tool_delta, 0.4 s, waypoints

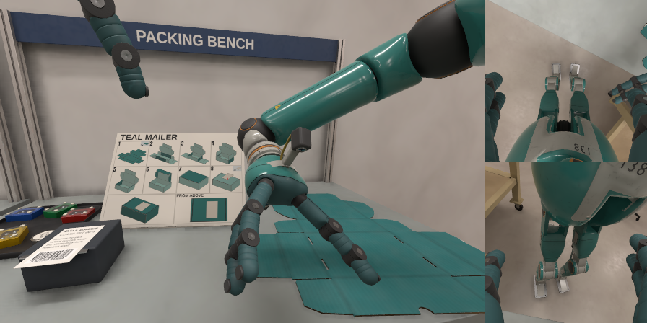R 64 132 152, 16 45 -88, -90 -30 -32, 126, tips 0 -75 146, 12 74 147, -12 74 147. L -151 -35 122, 0 100 0, 84 0 55, 126, tips 0 75 145, 12 -74 147, -12 -74 147. Base. Head -33 11. Camera 297, 0 20 98, 100 0 0

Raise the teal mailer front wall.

R466452452537466483500t500500500i500500500m500500500 L500500500
